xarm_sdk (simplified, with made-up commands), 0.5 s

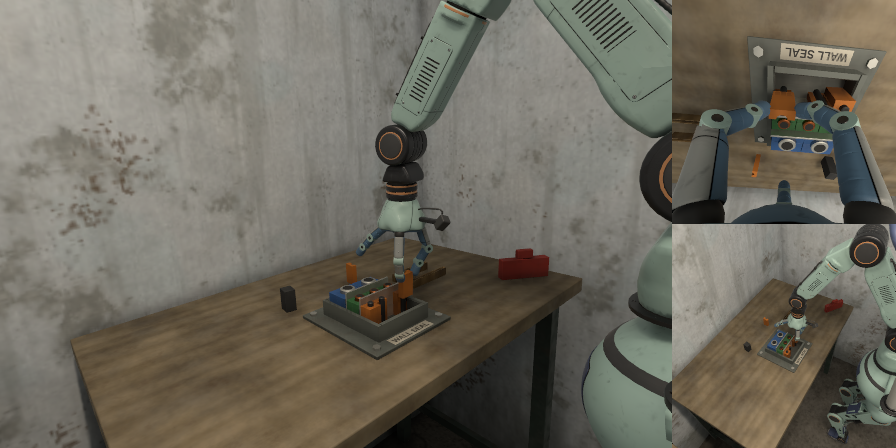R 405 56 105, 3 -1 -100, 40 92 0, 90, tips 0 -25 147, 18 11 147, -97 56 127. Base. Camera -130 624 397, 77 -59 -24, -62 -78 -6
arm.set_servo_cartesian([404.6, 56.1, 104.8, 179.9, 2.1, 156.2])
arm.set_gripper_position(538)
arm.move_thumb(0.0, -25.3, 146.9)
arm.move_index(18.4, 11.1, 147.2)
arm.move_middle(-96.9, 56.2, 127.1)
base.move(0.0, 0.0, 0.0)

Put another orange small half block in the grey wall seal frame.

arm.set_servo_cartesian([405.6, 56.2, 67.7, 179.9, 2.2, 156.3])
arm.set_gripper_position(449)
arm.move_thumb(0.0, -19.2, 144.8)
arm.move_index(13.1, 2.6, 143.5)
arm.move_middle(-97.0, 55.7, 127.4)
